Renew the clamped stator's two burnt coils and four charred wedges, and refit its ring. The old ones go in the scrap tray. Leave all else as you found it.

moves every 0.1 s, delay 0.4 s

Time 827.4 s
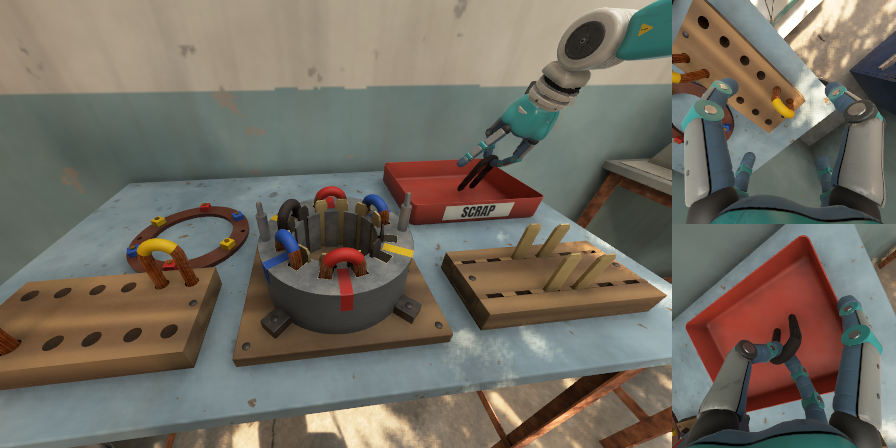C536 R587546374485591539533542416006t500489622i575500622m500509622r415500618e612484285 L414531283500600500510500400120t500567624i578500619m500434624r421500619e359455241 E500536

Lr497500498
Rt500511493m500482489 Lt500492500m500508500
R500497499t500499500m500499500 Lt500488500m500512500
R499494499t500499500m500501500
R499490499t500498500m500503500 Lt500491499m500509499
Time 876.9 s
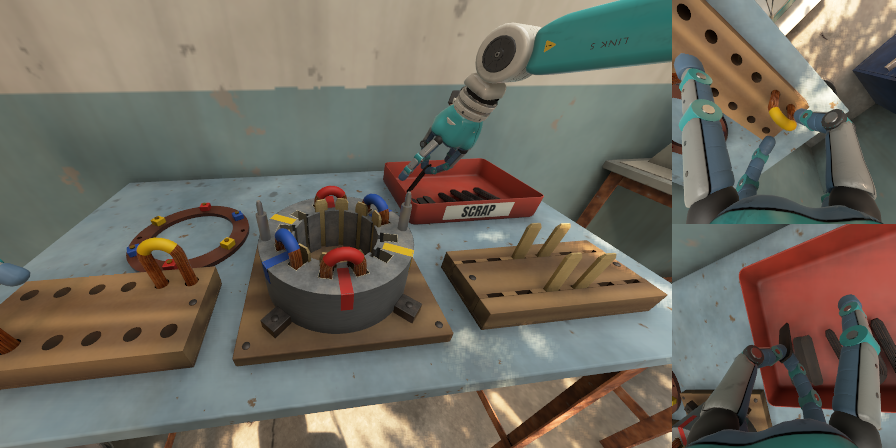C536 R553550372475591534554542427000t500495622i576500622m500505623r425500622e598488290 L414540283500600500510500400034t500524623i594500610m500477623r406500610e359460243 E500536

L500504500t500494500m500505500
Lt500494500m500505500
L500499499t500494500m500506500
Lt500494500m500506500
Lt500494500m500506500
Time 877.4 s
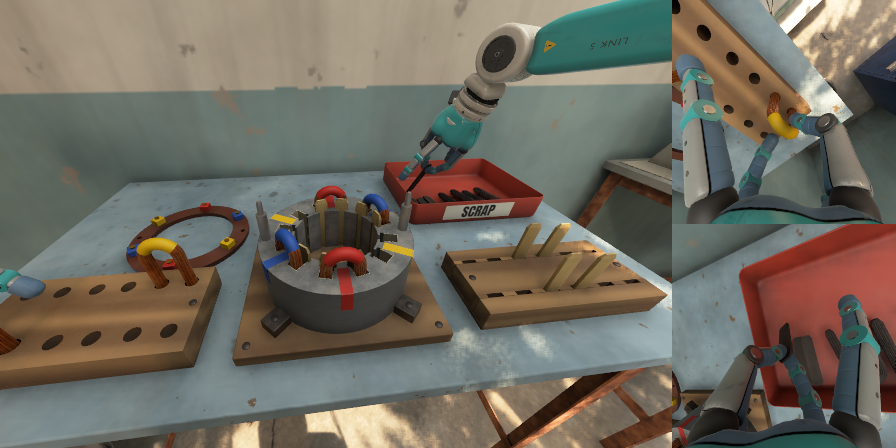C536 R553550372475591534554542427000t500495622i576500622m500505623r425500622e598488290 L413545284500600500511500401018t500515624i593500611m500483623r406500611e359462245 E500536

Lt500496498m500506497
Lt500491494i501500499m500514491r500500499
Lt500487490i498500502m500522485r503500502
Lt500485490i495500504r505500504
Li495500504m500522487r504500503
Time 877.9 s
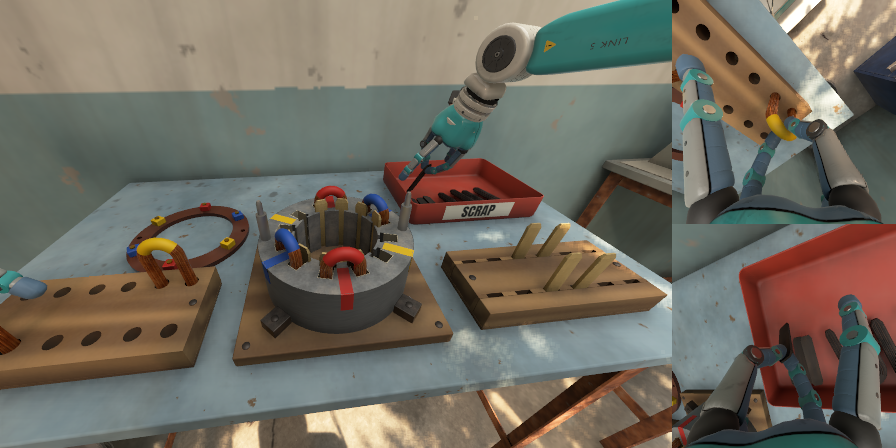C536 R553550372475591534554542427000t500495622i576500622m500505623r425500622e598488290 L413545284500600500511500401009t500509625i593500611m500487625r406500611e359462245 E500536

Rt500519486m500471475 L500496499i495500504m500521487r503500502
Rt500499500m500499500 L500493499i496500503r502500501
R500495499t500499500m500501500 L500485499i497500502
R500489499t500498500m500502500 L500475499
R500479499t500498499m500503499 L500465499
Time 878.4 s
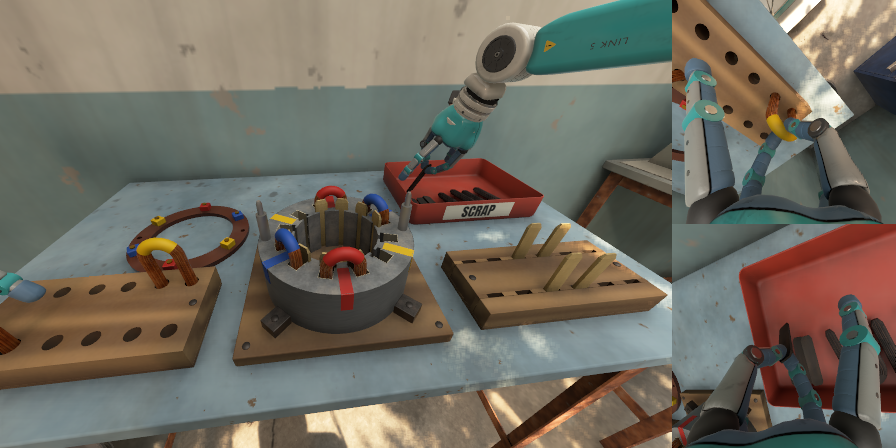C536 R553550372475591534554542427000t500495622i576500622m500505623r425500622e598488290 L413545284500600500511500401007t500509623i588500615m500488623r414500617e359462245 E500536

R501468499t500492499i506500497m500508499r494500497 L501457499i498500501r497500498e501478490
R503461496499502500500t500485499i512500493m500515499r489500494 L505455500500498500500e503481495
R505460490497503499500t500488500m500513500r485500491 L512459502500496501500i497500502e504487504
R511468480495505499500t500493501i511500493m500508501r486500491 L523469504500493501500
R517480470493508498500i510500492r489500493 L535478508500490500500
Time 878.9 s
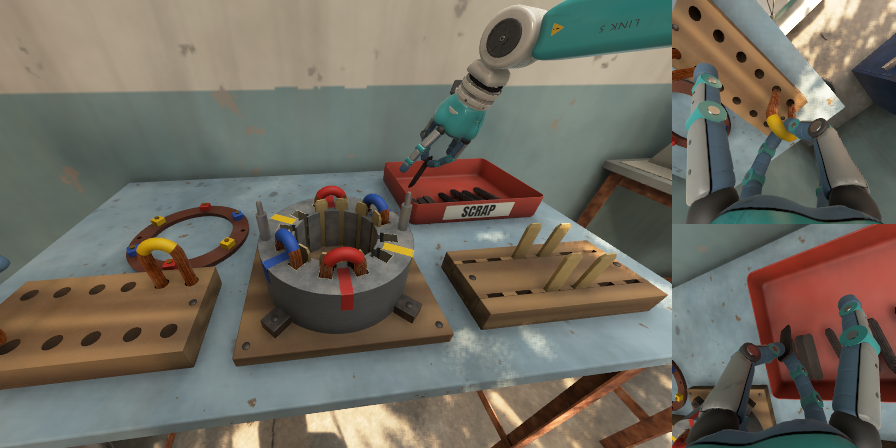C536 R553542372475591534554542427006t500490622i577500622m500509623r424500621e600483291 L414530284500600500511500401007t500509623i585500618m500488623r419500620e359455241 E500536

R522490462491510498500i508500493r493500495 L544485510500488500500
R524497456489511497500r496500497 L548489511500486500500i501500499
R525501452489512496500i504500497 L550491511500485500500
R525502451489513496500i501500499r499500499 L551492511500485500500
R526501451489513496500i501500500 L551492511501485500500i498500501e540499545
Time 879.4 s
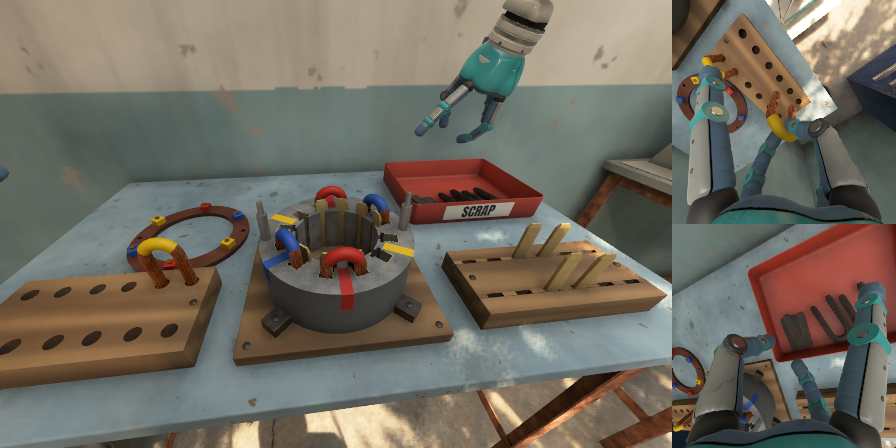C536 R560528359481594527545533417030t500478623i593500611m500521623r406500610e612474286 L429516287500600500526500403007t500509623i582500619m500488623r418500620e365453254 E500536

R526501452489513495500 L551492511501485500500
R524501454490512495500 L551491511501485499500i496500502
R521501460492511495500r498500498 L551492510500485499500
R517501469494509496500 L551492511500485500500
R511500478495506497500 L551492511500486500500i498500501m500522486
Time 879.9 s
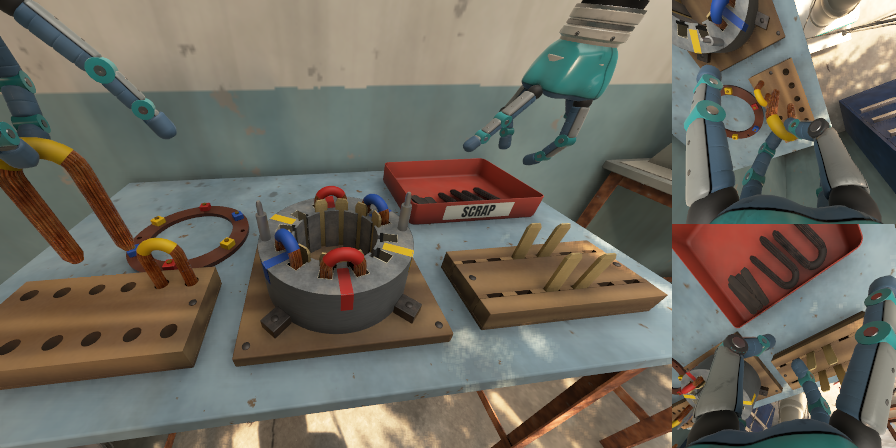C536 R573529333493599510525512404030t500478623i596500608m500521623r405500610e627470275 L456512294499600500551501414007t500509623i582500619m500488623r418500619e386455280 E500536

R506500488 L551492511501486500500
R502499495 L551492511501485499500
L551494511501485499500
L551496511501486500500e552496506
L549499510500486500500e549497502
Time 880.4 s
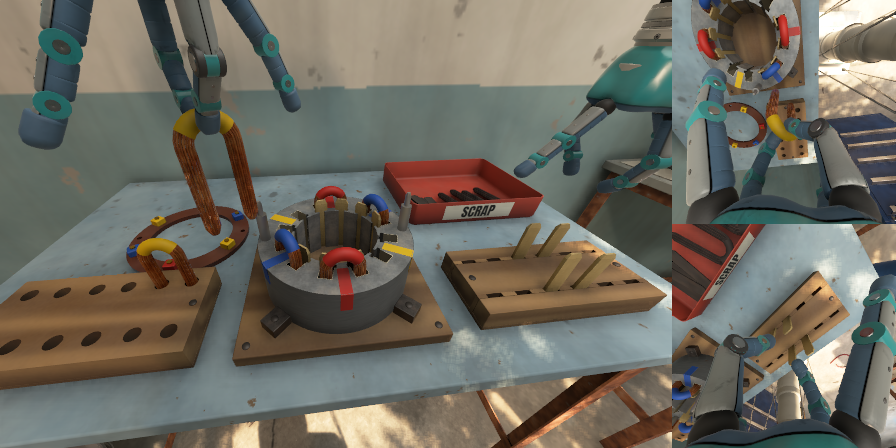C536 R581530318500600500512500401030t500478623i596500609m500521623r406500610e633467268 L485509300499600500573500431007t500509623i578500621m500488623r418500619e413454294 E500536

L545503509500487499500
L536510507501490499500
L526517505501493500500
L515522503501495500500
L506522501
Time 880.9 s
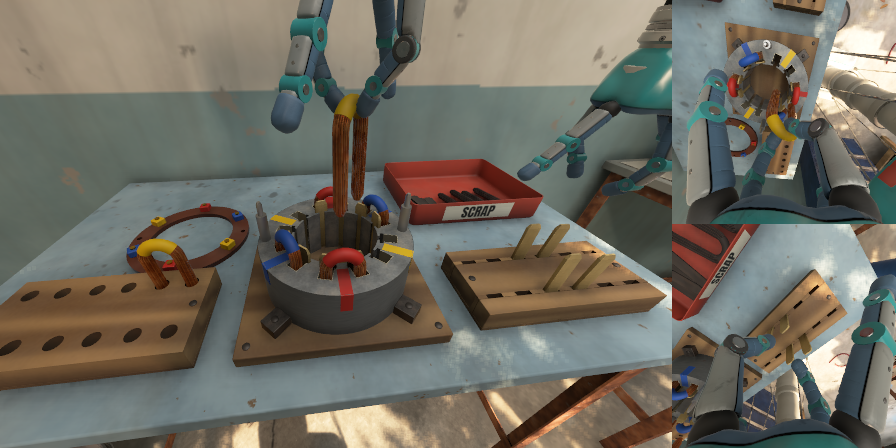C536 R581530317500600500512500401030t500478623i596500609m500521623r406500610e633467268 L512508306500600499589500454007t500509623i578500621m500488623r418500619e440453296 E500536

L501518499
L500510499
L500503499
L500500499
hold
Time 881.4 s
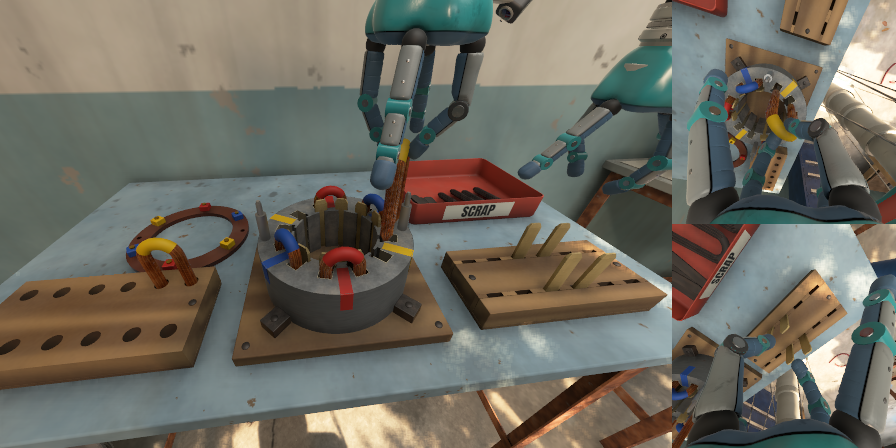C536 R581530317500600500512500401030t500478623i596500609m500521623r406500610e633467268 L519520308500600500592501461007t500509623i578500621m500488623r417500619e449459296 E500536

hold
hold
L500499499500501500500
L500502498
L500506498499501500500
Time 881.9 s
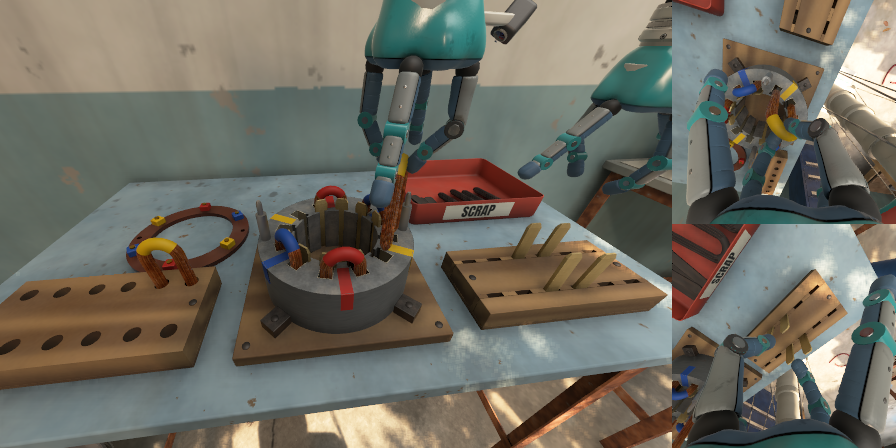C536 R581530317500600500512500401030t500478623i596500609m500521623r406500610e633467268 L519521308500600501592501461007t500509623i578500621m500488623r417500619e449460296 E500536

L501510498
L501515499
L500519499
L500524499
L500526499
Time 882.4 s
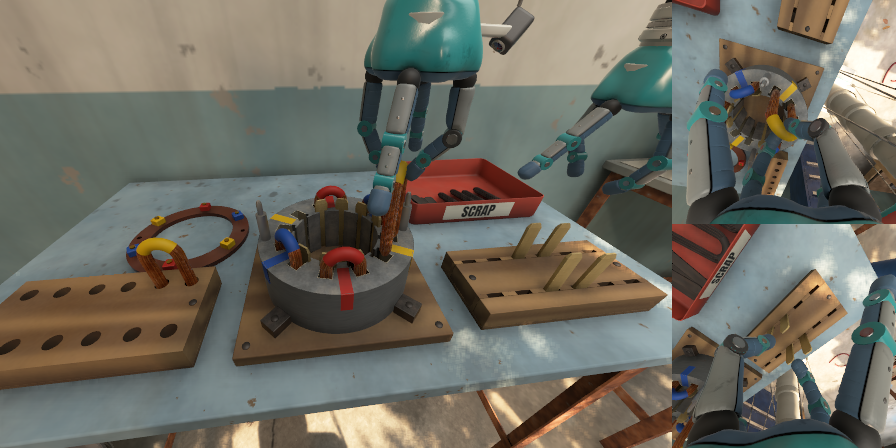C536 R581530317500600500512500401030t500478623i596500609m500521623r406500610e633467268 L520524308500600499591500459007t500509623i578500621m500488623r417500619e449462296 E500536

L500524498
L500519499
L500513499
L500506499
L500501499
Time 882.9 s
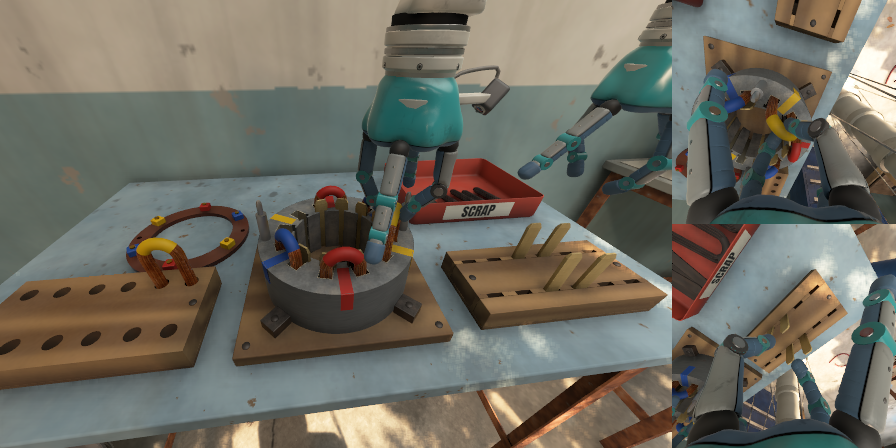C536 R581530317500600500512500401030t500478623i596500609m500521623r406500610e633467268 L520538308499600500591500459007t500509623i578500621m500488623r417500619e450470296 E500536

L499500499
hold
hold
Lt500489494i499500500m500517490r499500499
L500499499t500496498m500506497
L500495499t500501500i501500500m500499500r499500500
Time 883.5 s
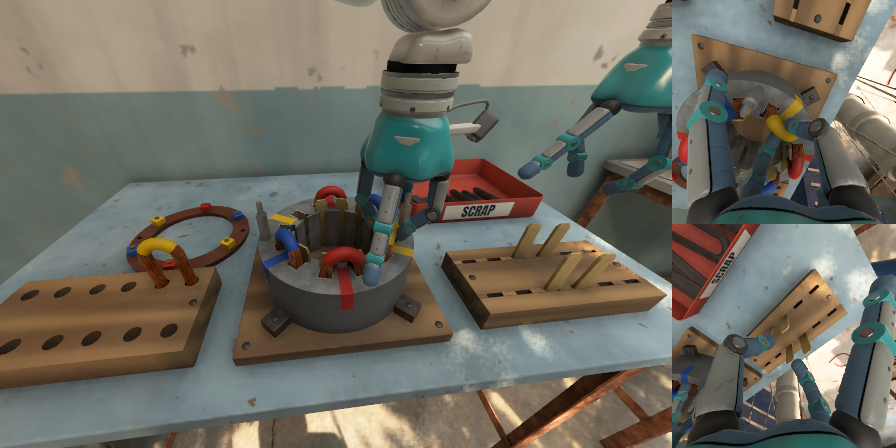C536 R581530317500600500512500401030t500478623i596500609m500521623r406500610e633467268 L520542308500600500591500459007t500509623i578500621m500488623r417500619e450472296 E500536

L500490499t500502500i501500500m500498500
L498480500500501500500t500503500m500497500
L495473499500503500500t500504499m500496499
L487473499500506500500t500512500i509500495m500489500r493500495
L480479499500510500500i513500491m500491500r491500494
L472488498500513500500i513500491r492500494
L466496497500516500500i507500495r492500494
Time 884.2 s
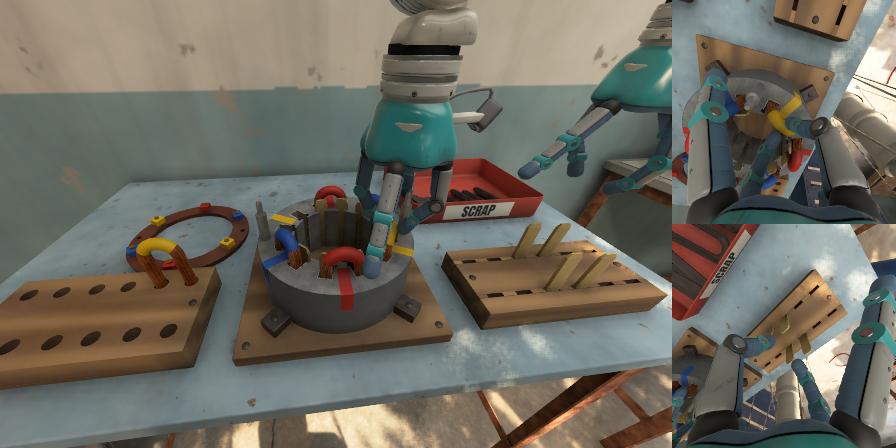C536 R581530317500600500512500401030t500478623i596500609m500521623r406500610e633467268 L519536308500600500591500458013t500512623i578500621m500486623r417500619e449468297 E500536

L463500498500517500500i505500496r494500495
L463501498500518500500i505500496
L463502498500518500500
L463502498500518500500
L463502498500517500500i503500497r499500499
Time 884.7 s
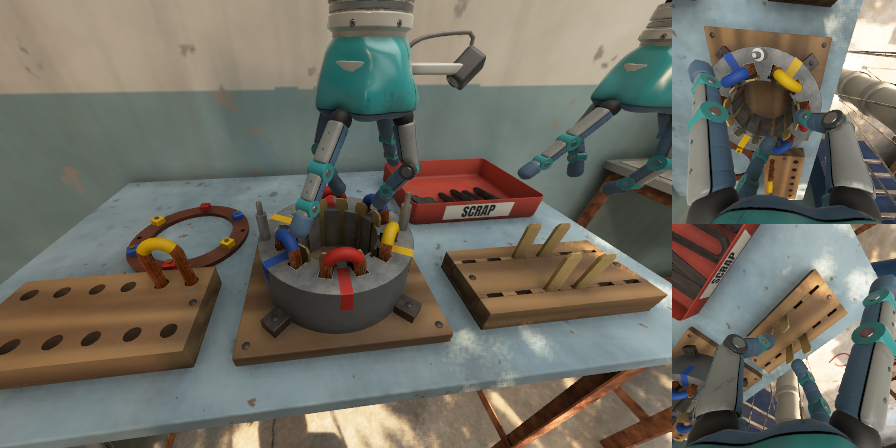C536 R581530317500600500512500401030t500478623i596500609m500521623r406500610e633467268 L505529307500600500579500438033t500523623i589500614m500477623r407500612e432464298 E500536

L463501498500517500500i503500497
L463501497499518501500i503500497
L463501497499518501500
L463501498500518500500i505500495
L463502498500517500500
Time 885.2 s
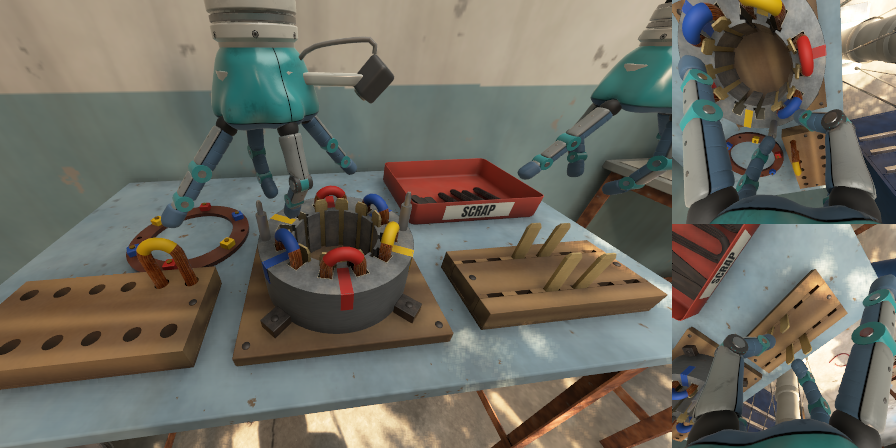C536 R581530317500600500512500401030t500478623i596500609m500521623r406500610e633467268 L485531307500600500554500416034t500523623i593500612m500476623r404500609e412464295 E500536

L463505498500515500500
L464508498500513500500i503500497
L469511498500510500500i503500497e477500485
L475513498500506500500
L483511499
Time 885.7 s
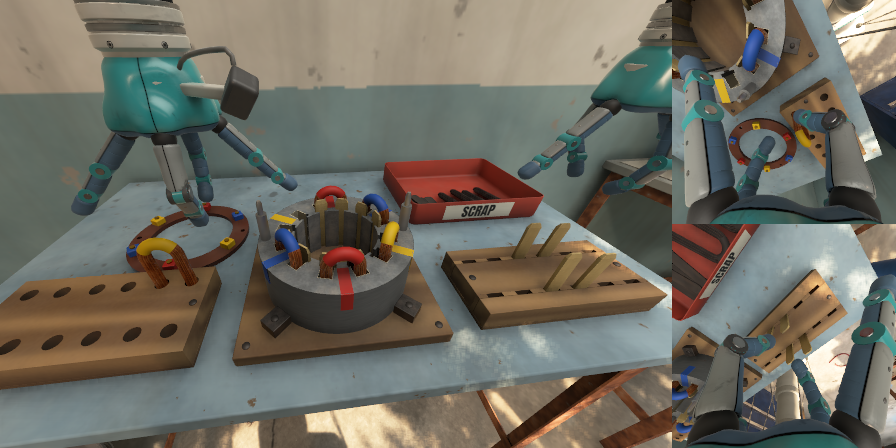C536 R581530317500600500512500401030t500478623i596500609m500521623r406500610e633467268 L464533306500600500524500403034t500523623i593500611m500476623r404500609e394464287 E500536

L491508499
L497503499500500500500
hold
L500499499
hold
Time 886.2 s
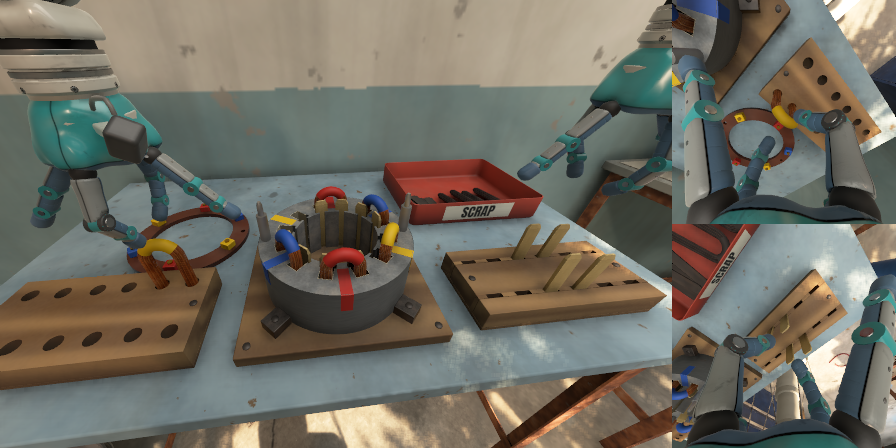C536 R581531317500600500512500401030t500478623i596500609m500521623r406500610e633468268 L451540306500600500511500401034t500523623i593500612m500476623r404500609e386465281 E500536

L500500499t500496500m500504500
L501504499500499500500t500495500m500505500
L501509499t500495500
L501510499500499500500t500495500m500505500
L501508500t500495500m500505500
L500504500t500495500m500505500
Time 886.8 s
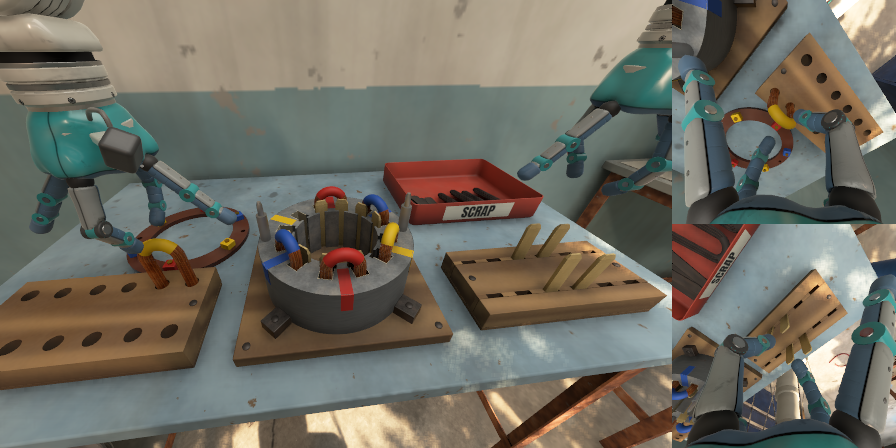C536 R581531317500600500512500401030t500478623i596500609m500521623r406500610e633468268 L450541306500600500511500401031t500522623i593500612m500478623r404500609e385466281 E500536

Lt500495500m500505500
Lt500495500m500505500
Lt500495500m500505500
Lt500495500m500506500
Lt500497498m500506497
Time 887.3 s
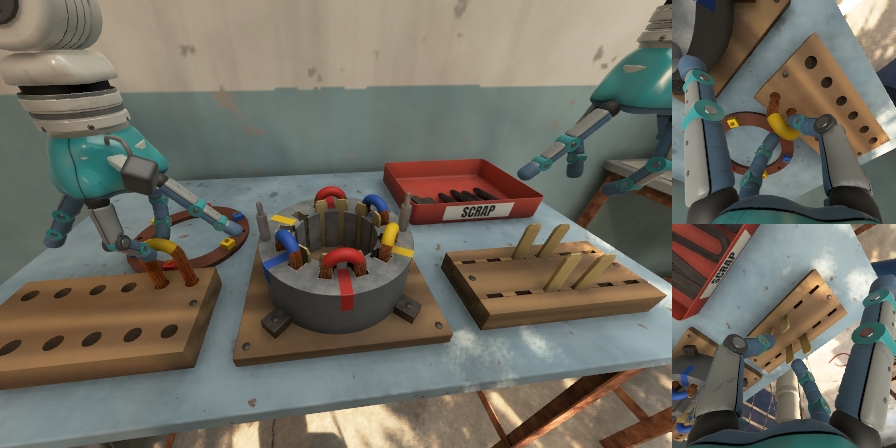C536 R581531317500600500512500401030t500478623i596500609m500521623r406500610e633468268 L450545306500600500512500401016t500514623i593500612m500484623r404500609e386468282 E500536

L500499499t500492494i501500499m500514491r503500503
Lt500486491i499500501m500521486r505500504
Lt500488493i498500501m500516490r504500503
Lt500496499i501500500m500505498r499500499
L500497499t500502501i502500498m500498501r496500497
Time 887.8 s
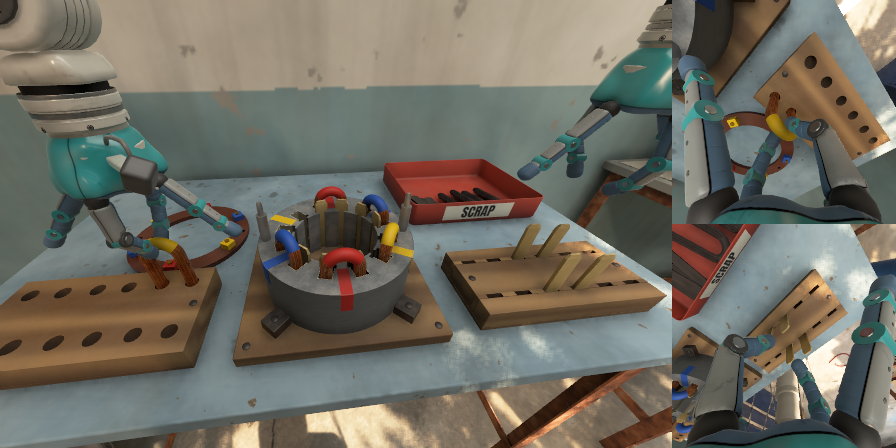C536 R581531317500600500512500401030t500478623i596500609m500521623r406500610e633468268 L450545306500600500512500401009t500511623i592500612m500488624r404500609e386468282 E500536

Lt500503501i501500500m500497501
L500497499t500504500m500496500
L500493499t500504500m500495500
L500488499t500511500i503500498m500489500
L500487500i504500497m500491500
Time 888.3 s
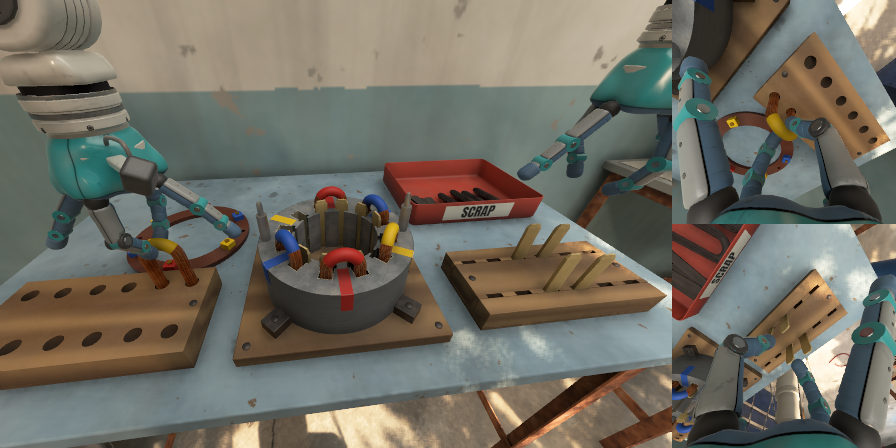C536 R581531317500600500512500401030t500478623i596500609m500521623r406500610e633468268 L450545306500600500512500401012t500512624i592500612m500487624r404500609e386468282 E500536

L500490500t500507499i504500497
L500494499
hold
Li502500498
Li502500498
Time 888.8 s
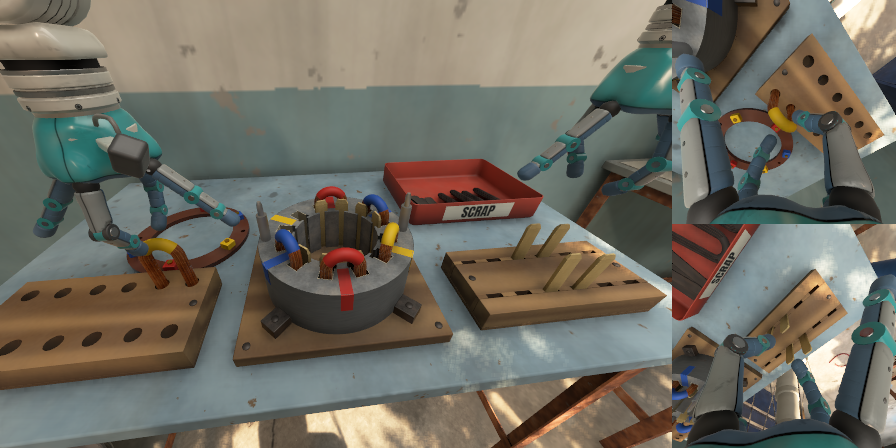C536 R581531317500600500512500401030t500478623i596500609m500521623r406500610e633468268 L450541306500600500512500401033t500523624i595500610m500477624r404500609e386466282 E500536

L500500499t500496500m500505499
L500504499t500495500m500506499
L500509500t500495500
L500510500t500495500m500505500
L500507500t500495500m500504500
L500503499t500495500m500504500
Lt500495500m500505500
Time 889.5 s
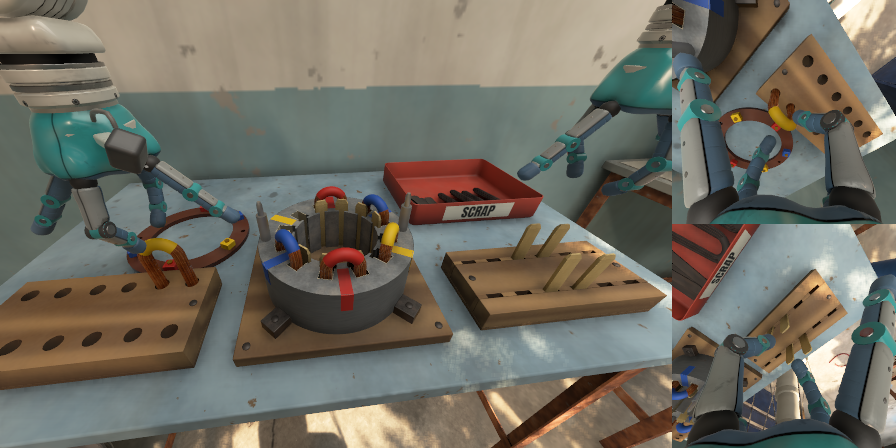C536 R581531317500600500512500401030t500478623i596500609m500521623r406500610e633468268 L450542306500600500512500401027t500520623i595500610m500480623r404500609e386467282 E500536

L500499499t500495500m500505500
Lt500495500m500505500
Lt500495500m500505500
Lt500497498m500505497
Lt500492495i499500500m500513492r502500502
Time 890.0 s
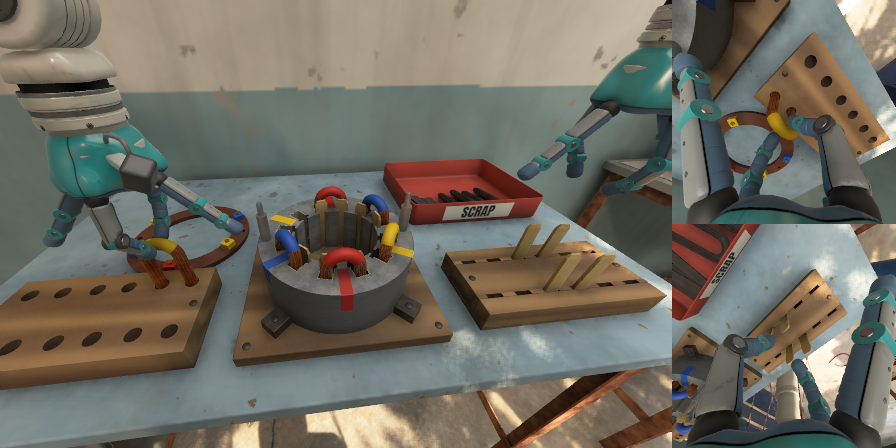C536 R581531317500600500512500401030t500478623i596500609m500521623r406500610e633468268 L450545306500600500512500401014t500513623i595500610m500486623r404500609e386468282 E500536

Lt500487491i497500503m500520486r505500504
Lt500486491i495500504m500520487r507500505
Li495500504m500520488r506500505
Li495500504r505500504
Li495500503r506500504
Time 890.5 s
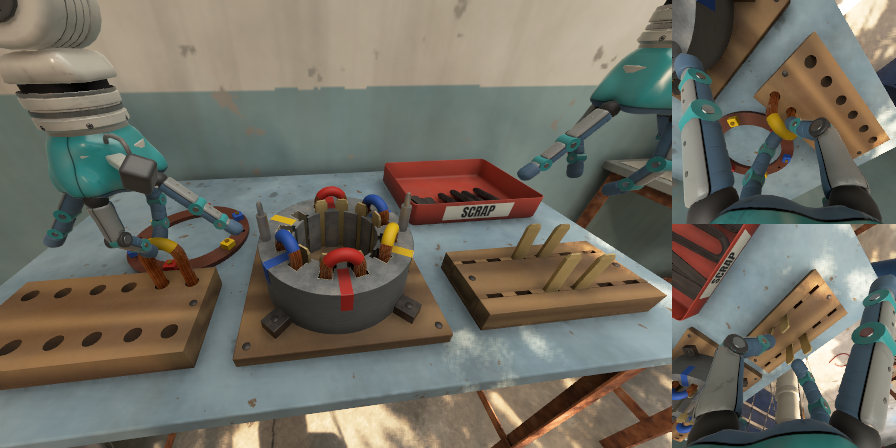C536 R581531317500600500512500401030t500478623i596500609m500521623r406500610e633468268 L450545306500600500512500401008t500510623i592500612m500489623r406500610e386468282 E500536

hold
Rt500502500m500498500r498500498
R500502499t500505498m500493497r499500499 L500495499i496500503r505500503
R500506499t500502500m500498500r498500498 L500491499i494500503r506500503
R500513498r497500497 L500482499
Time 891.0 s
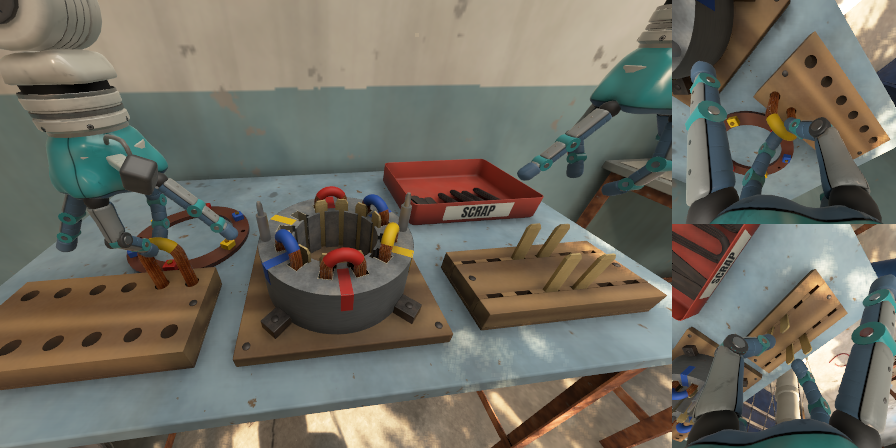C536 R581531317500600500512500401030t500478623i596500609m500521623r406500610e633468268 L450545306500600500512500401007t500510622i585500617m500489623r415500617e386469282 E500536

R499519498500501500500m500502501 L500472499i499500500
R499522498 L500461500i498500501r504500502
R500520498 L501454500500499500500i497500501
R500515498 L503454501500497500500e501475497
R500508499 L507460502500494501500e506478501
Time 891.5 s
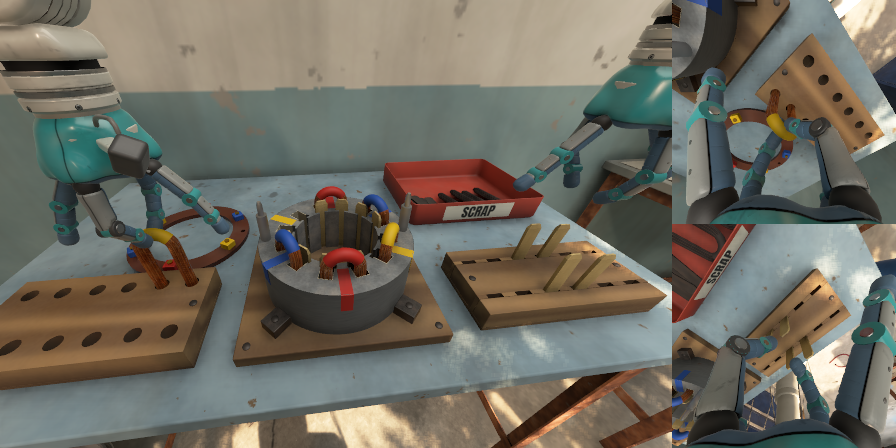C536 R581536317500600500512500401025t500481623i596500609m500519623r406500610e633470269 L450538306500600500513500401007t500510622i579500620m500489623r422500621e385465281 E500536

R500503499500500500500 L513467505500489501500e510483505
L518474507500486500500e516488509
R500499499 L520479508500484500500e517490510
L522482508500482500500
L523485508501482500500
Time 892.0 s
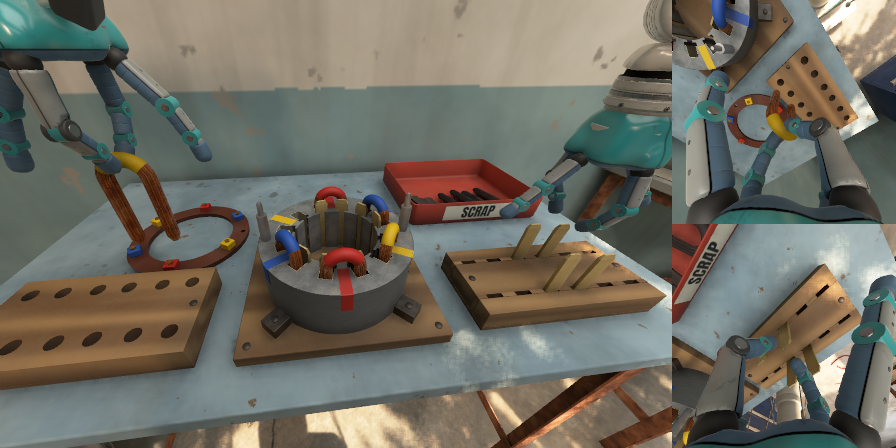C536 R581544317500600500511500401025t500481623i596500609m500519623r406500610e632474269 L454517307500600500522500402007t500510622i576500621m500489623r425500622e387453281 E500536

L523488509501482500500
L522492509500482500500
L522496509500482500500
L522498509500482500500
L523498509501482500500
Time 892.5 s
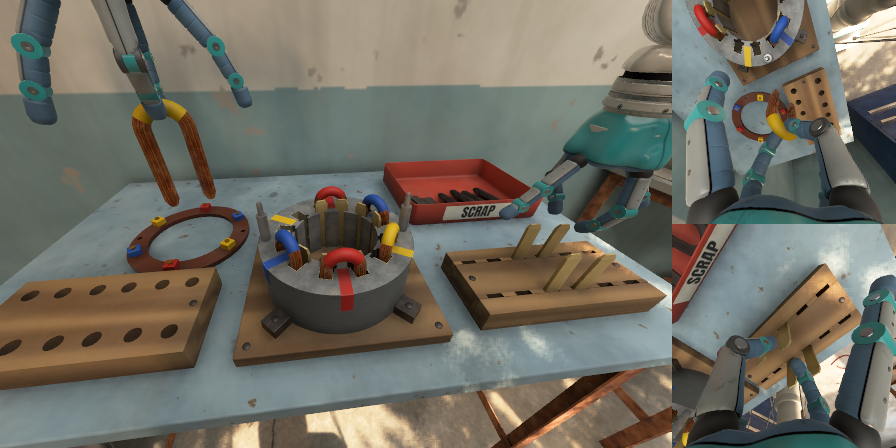C536 R581544317500600500511500401025t500481623i596500609m500519623r406500610e632474269 L465508312500600500552500415007t500510622i576500621m500489623r425500622e398449287 E500536

L523499508501482500500
L522499508501482500500
L520502508500483500500
L519505507500485500500
L515512505501488499500
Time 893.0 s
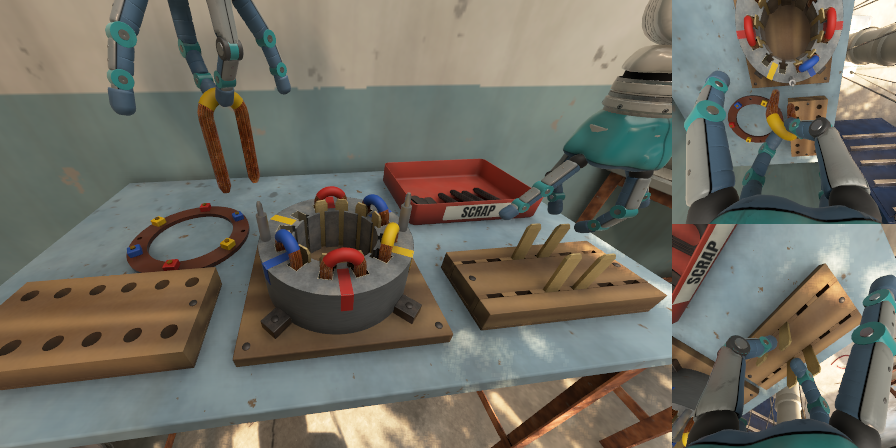C536 R581544317500600500511500401025t500481623i596500609m500519623r406500610e632474269 L478508318500600500578500438007t500510622i576500621m500489623r425500622e411449292 E500536

L510518503501492499500
L504522501500496500500
L501521500
L501514499e502504501
L500507499e500501500
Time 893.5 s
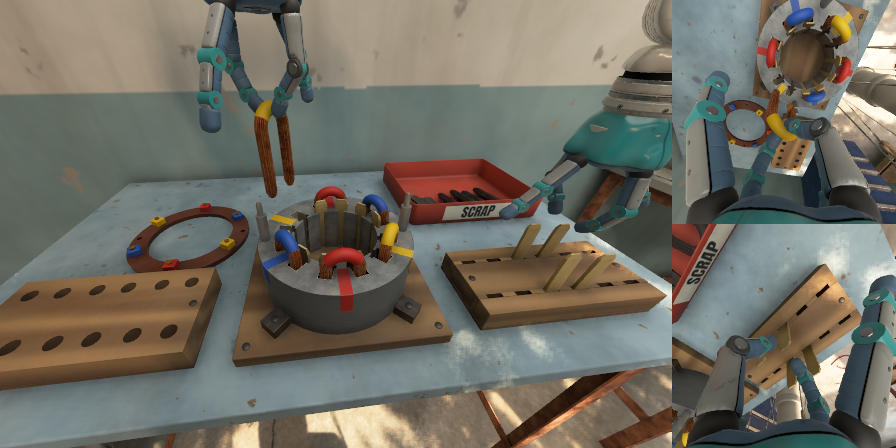C536 R581544317500600500511500401025t500481623i596500609m500519623r406500610e632474269 L487514321500600500591500459007t500510622i576500621m500489623r425500622e420452295 E500536

hold
hold
L500498499
hold
hold
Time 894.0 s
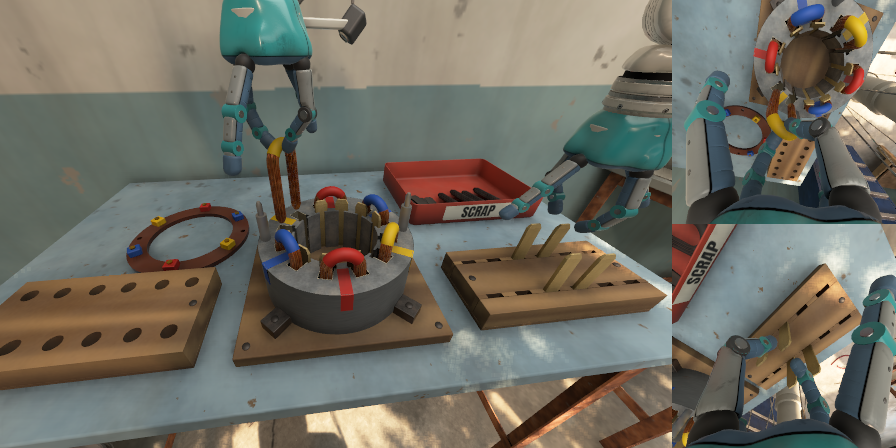C536 R581544317500600500511500401025t500481623i596500609m500519623r406500610e632474269 L487521322500600500592500460007t500510622i576500621m500489623r425500622e421455296 E500536

L500500498501499500500
L501502498
L501506498501499500500
L500510498
L500515499501500500500
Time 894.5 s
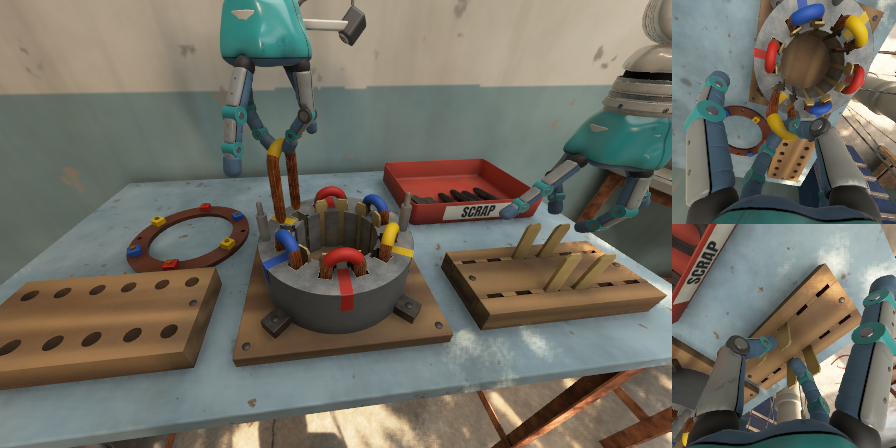C536 R581544317500600500511500401025t500481623i596500609m500519623r406500610e632474269 L487522322500600501592500460007t500510622i576500621m500489623r425500622e421455296 E500536

L500519499
L500522499
L500525499
L500523499
L501519499
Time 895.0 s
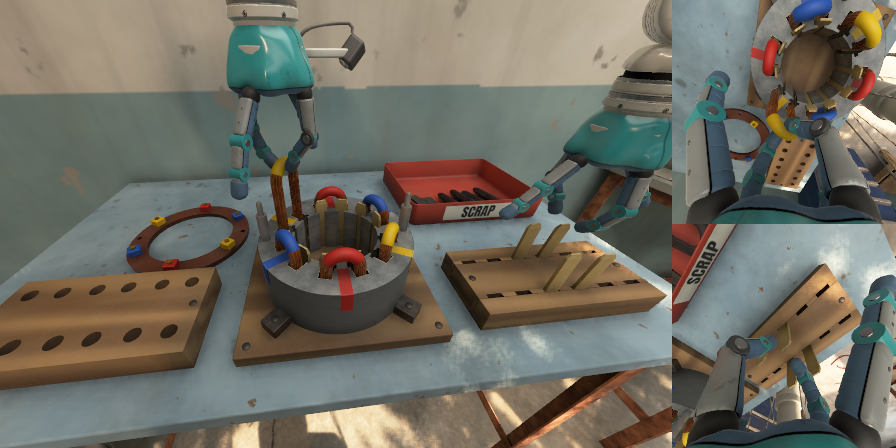C536 R581544317500600500511500401025t500481623i596500609m500519623r406500610e632474269 L487529321500600502592501461007t500510622i576500621m500489623r425500622e421459297 E500536

L500513499
L500507499
hold
hold
R500505499t500503500m500497500r498500498
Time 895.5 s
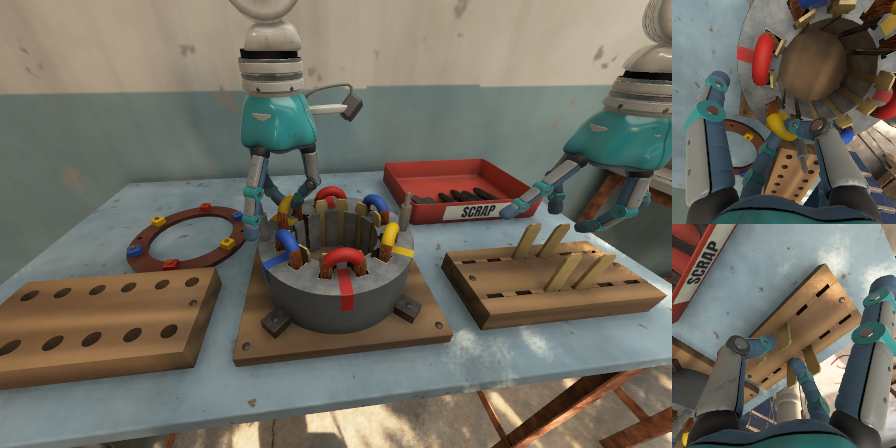C536 R581544317500600500511500401025t500481623i596500609m500519623r406500610e632474269 L487541322500600502592501461007t500510622i576500621m500489623r425500622e423466297 E500536

R500510499t500505500m500495500
R500511499t500505500
R500508499t500505500m500495500
R500504499t500505500m500495500
Rt500505500m500495500
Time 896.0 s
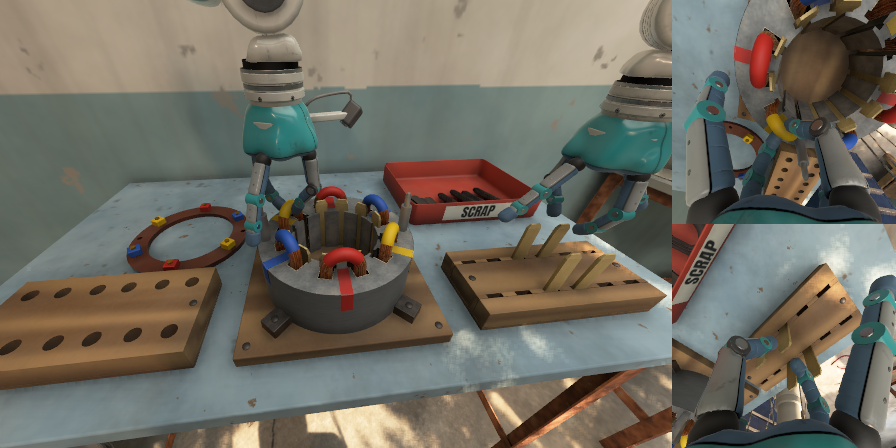C536 R581546317500600500511500401021t500483623i596500609m500518623r406500611e632476269 L488542322500600502592501461007t500509622i576500621m500489623r425500622e423466297 E500536

Rt500505500m500495500
Rt500505500m500495500
Rt500505500m500495500
Rt500505500m500494500
Rt500501499m500497499
